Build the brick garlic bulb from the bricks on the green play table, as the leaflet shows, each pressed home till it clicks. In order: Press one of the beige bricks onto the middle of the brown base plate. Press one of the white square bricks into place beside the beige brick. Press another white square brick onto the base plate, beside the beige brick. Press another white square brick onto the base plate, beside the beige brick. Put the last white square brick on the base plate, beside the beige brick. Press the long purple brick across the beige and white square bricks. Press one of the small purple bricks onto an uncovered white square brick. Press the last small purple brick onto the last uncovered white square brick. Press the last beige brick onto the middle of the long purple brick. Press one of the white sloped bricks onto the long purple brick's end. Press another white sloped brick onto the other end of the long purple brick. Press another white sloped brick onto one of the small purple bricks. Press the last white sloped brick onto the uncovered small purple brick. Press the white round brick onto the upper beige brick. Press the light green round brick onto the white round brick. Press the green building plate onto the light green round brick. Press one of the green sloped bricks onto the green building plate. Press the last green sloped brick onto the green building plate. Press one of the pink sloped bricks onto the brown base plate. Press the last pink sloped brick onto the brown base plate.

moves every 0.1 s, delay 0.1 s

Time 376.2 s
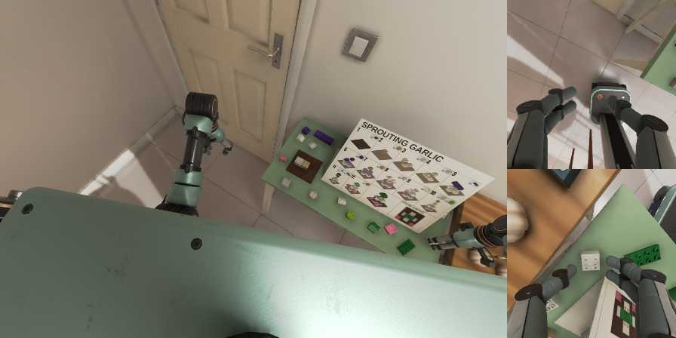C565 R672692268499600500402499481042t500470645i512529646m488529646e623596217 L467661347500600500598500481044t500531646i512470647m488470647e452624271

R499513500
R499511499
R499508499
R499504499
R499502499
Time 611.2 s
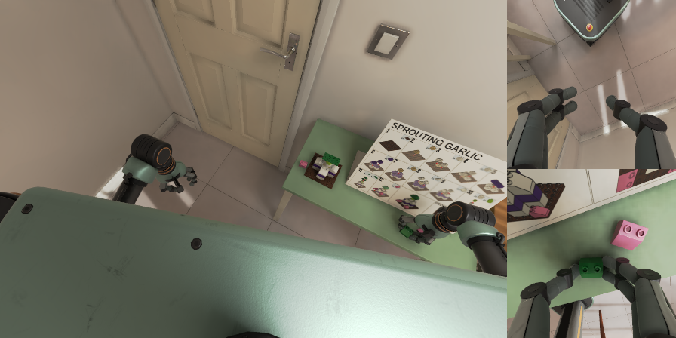C565 R646693278500600500572500430029t500476645i512523646m488522646e617602212 L438665314500600500414500448041t500530646i512471647m488472646e407618241

Rt500514495i500491497m500490497
Rt500525490i500484494m500484494
Rt500526488i500482493m500481493
R497494501500498500500t500525489i500481493m500480493
R493484505500494500500i500480493
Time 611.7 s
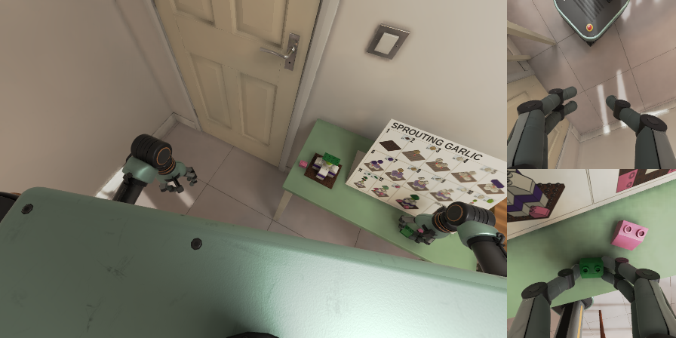C565 R646692278500600500572500430026t500479644i512522646m488521646e617602212 L438665314500600500414500448041t500530646i512471647m488472646e407618241

R486476513500488500500
R477472521500482500500
R467472530500476500500
R461473536500471499500
R458475538499467499500
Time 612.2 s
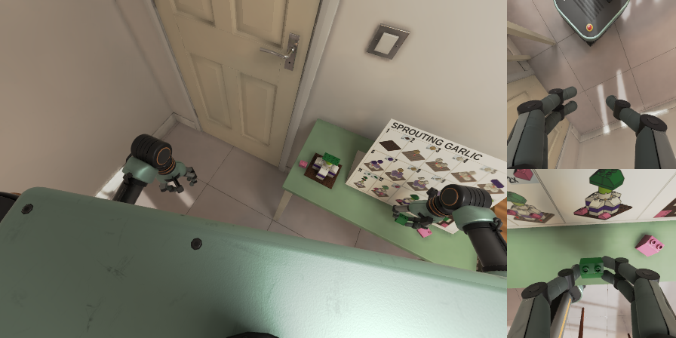C565 R635680289501600500590499457025t500479644i512521646m488521646e617602213 L438665314500600500414500448041t500530646i512471647m488472646e407618242

R457475538499464499500
R456474538499462499500
R456475536499462499500
R455477537499462499500
R455479539499462499500
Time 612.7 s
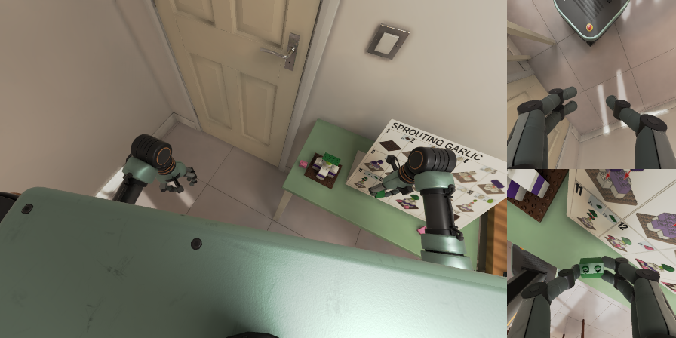C565 R612667310503600500597497523025t500479644i512521646m488521646e600617230 L438665314500600500414500448041t500530646i512471647m488472646e408618241

R455483541499463499500
R456488541499466500500
R459493539499470500500
R465496535500475500500
R470499530501481500500
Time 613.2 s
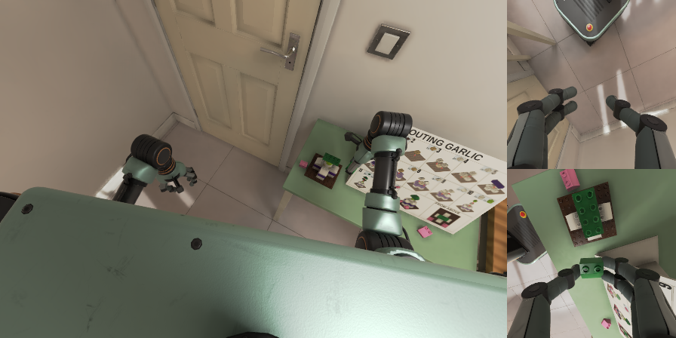C565 R589660331504600500566498575025t500479644i512521646m488521646e574622254 L438665314500600500414500448041t500530646i512471647m488472646e408618241

R477503522501487499500
R486504513500492499500
R494501505500496500500
hold
R501499499
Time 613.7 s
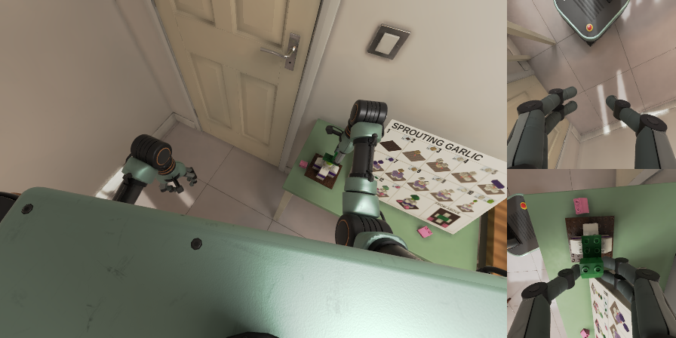C565 R580661340505600501551497586025t500479644i512521646m488521646e564619263 L438665314500600500414500448041t500530646i512471647m488472646e408618241

hold
hold
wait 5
R501503500
R502506500499500501500
R501506499t500524490m500479492
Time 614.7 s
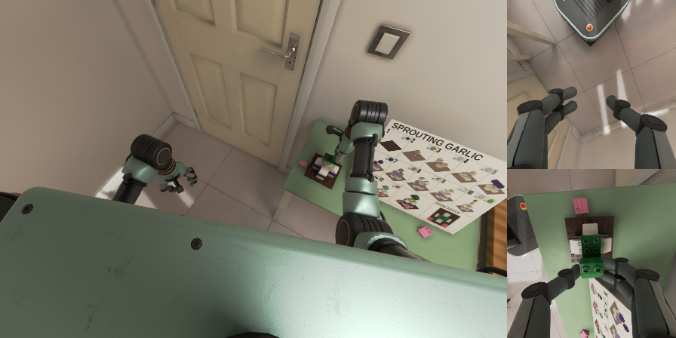C565 R581662340504600501551497586025t500479644i512521646m488521646e564619263 L438665314500600500414500448041t500530646i512471647m488472646e408618241

R501504499500500500500
R500504499
R500503499
hold
hold
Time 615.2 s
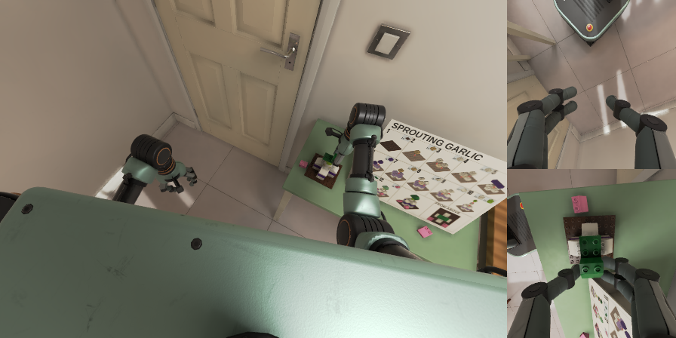C565 R581665341504600500551498586025t500479644i512521646m488521646e565619263 L438665314500600500414500448041t500530646i512471647m488472646e408618241

hold
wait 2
R500504499
R500508499
R500510499
R500510499
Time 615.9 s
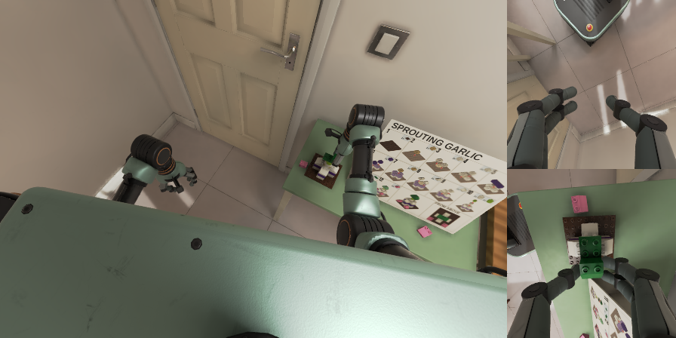C565 R581666341504600500551497586025t500479644i512521646m488521646e565619263 L438665314500600500414500448041t500530646i512471647m488472646e408618241

hold
R500509499t500524489m500481493
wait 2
R500505499
R500501499
R500500499
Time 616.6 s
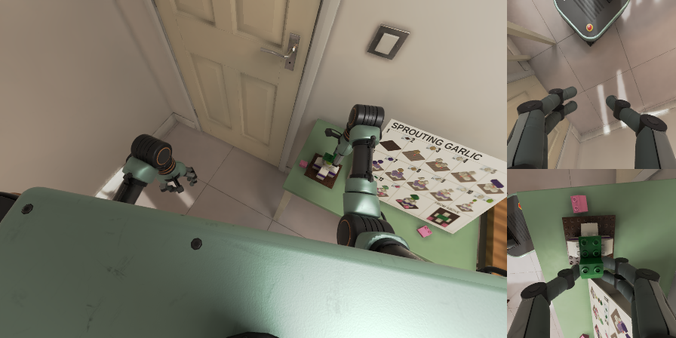C565 R581666341504600501551497586025t500479644i512521645m488521646e565619264 L438665314500600500414500448041t500530646i512471647m488472646e408618242

hold
hold
Rt500519493i500486496m500485495
Rt500506498i500495499m500495499
Rt500499500i500501500m500501500
Rt500498500i500502500m500502500
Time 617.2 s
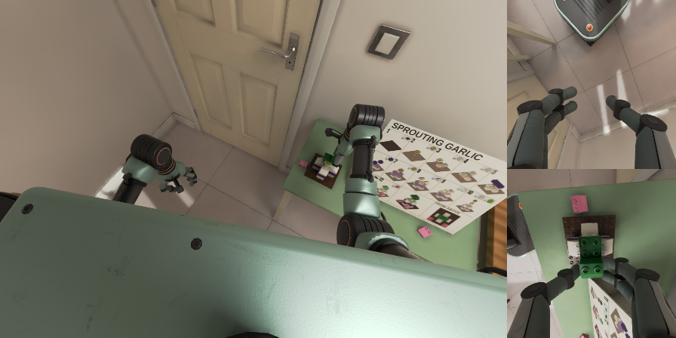C565 R581666341504600500551498586027t500478644i512522646m488522646e565619263 L438665314500600500414500448041t500530646i512471647m488472646e408618241

Rt500497500i500503500m500503500
Rt500496500i500504500m500504500
Rt500494501i500506500m500506500
R500499499
Rt500496501
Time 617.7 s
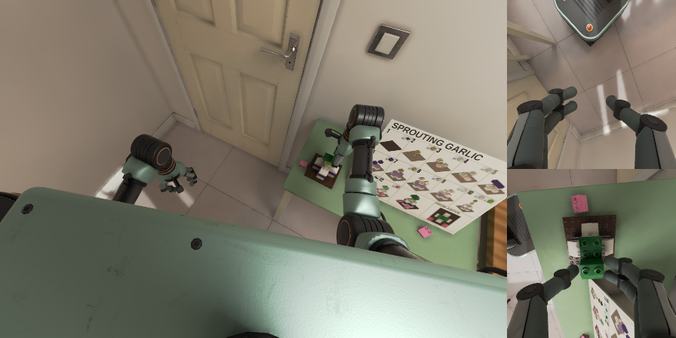C565 R581666340504600500551498586038t500472645i512528646m488527646e565619263 L438665314500600500414500448041t500530646i512471647m488472646e408618241

hold
R500498499
R500491499
R500484499
R501478496500497500500
R503477492500493501500
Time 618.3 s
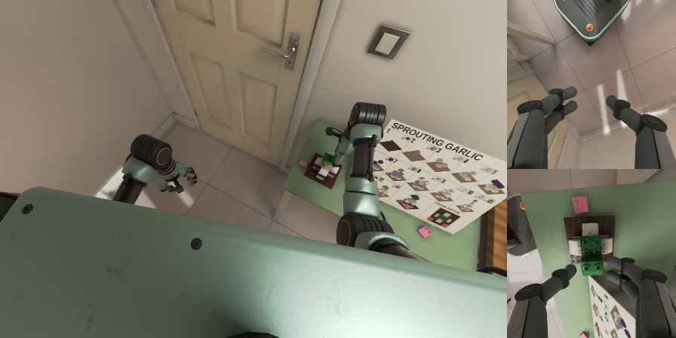C565 R581663340504600500551498586043t500469645i512530646m488530646e564619263 L438665314500600500414500448041t500530646i512471647m488472646e408618241

R505481484500487501500
R506487475501480501500
R507494464502472501500
R508499455502466502500
R509505448501464502500
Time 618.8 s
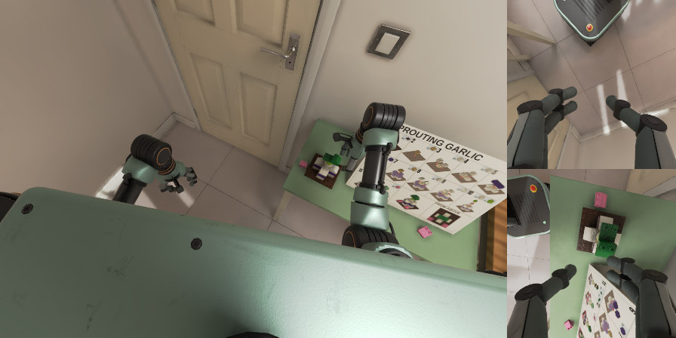C565 R583655330502600503523496597043t500469645i512530646m488530646e568622254 L438665314500600500414500448041t500530646i512471647m488472646e408618241

R509508444501462501500
R508510443502461501500
R507510443502462501500
R507510448502466501500
R506509454503470501500
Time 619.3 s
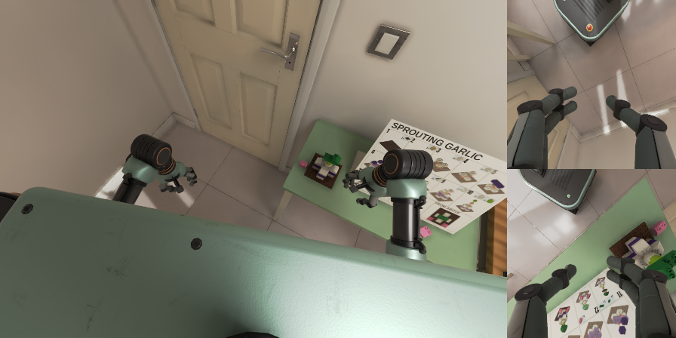C565 R587659302497600507455493589043t500469645i512530646m488530646e585623222 L438665314500600500414500448041t500530646i512471647m488472646e408618241

R504507464503476501500
R503504473502482501500
R501502485501490500500
R500501494500496500500
hold
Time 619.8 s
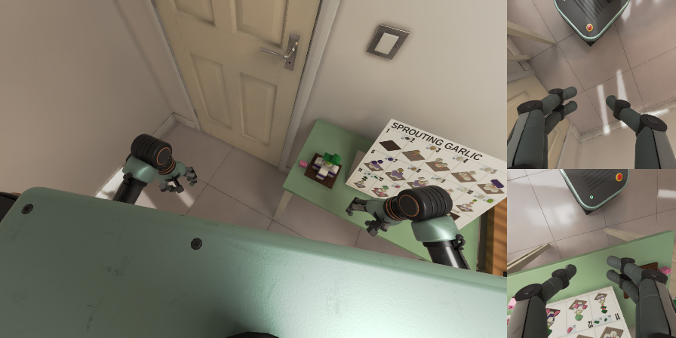C565 R589662285493599509424489564043t500469645i512530646m488530646e603610201 L438665314500600500414500448041t500530646i512471647m488472646e407618242

R500499500
hold
B500495500
B500486501
B500476502
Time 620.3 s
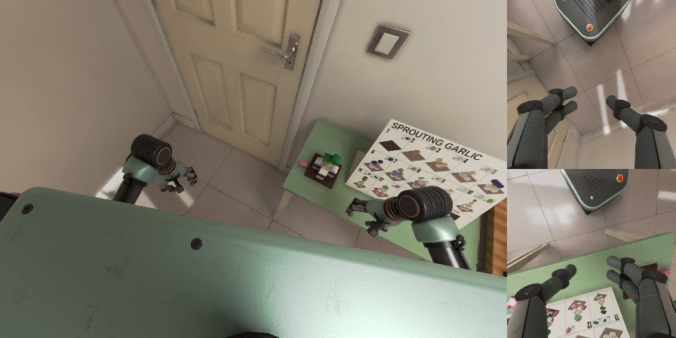C565 R589662284493599509423489563043t500469645i512530646m488530646e604609201 L438665314500600500414500448041t500530646i512471647m488472646e408618241

B500467502
B500459503
B500450504
B500445504
B500439504
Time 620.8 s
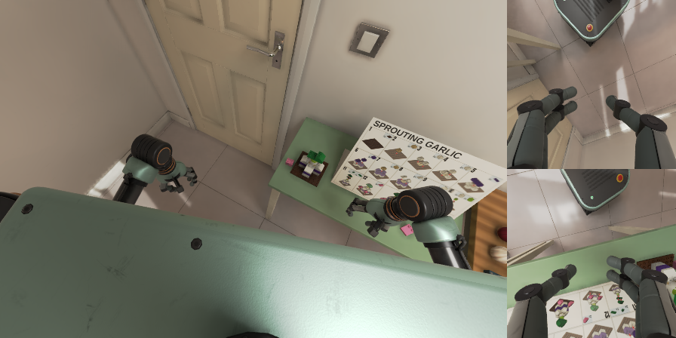C565 R589662284493599508423489563043t500469645i512530646m488530646e604609201 L438665314500600500414500448041t500530646i512471647m488472646e408618241

B500434504
B500431505
B500432505
B501431505
B501432505
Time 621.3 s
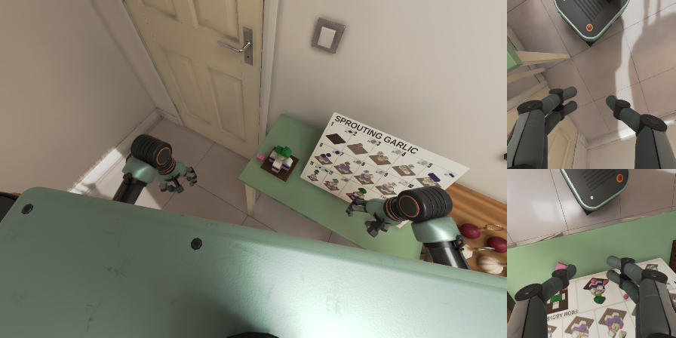C565 R589662284493599509423489563043t500469645i512530646m488530646e603610201 L438665314500600500414500448041t500530646i512471647m488472646e407618242

B500433505
B500439504
B500444504
B500449504
B500458503
